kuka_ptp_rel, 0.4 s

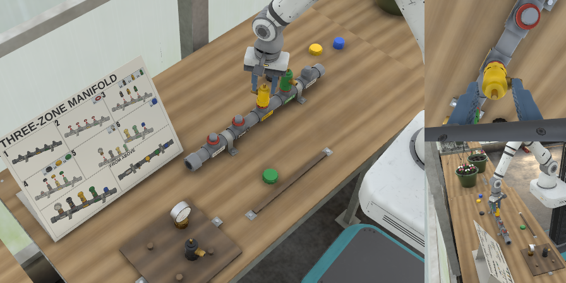R joints -9 35 113 0 32 -109, 540 79 136, -1 0 -100, 88 48 -1, 41. Torso joints 590. Base. Camera -48 947 1228, 41 -46 -79, -75 -67 0

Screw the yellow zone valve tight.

PTP_REL {A1 0.12, A2 -0.08, A3 0.07, A4 0.34, A5 -0.12, A6 -48.90}
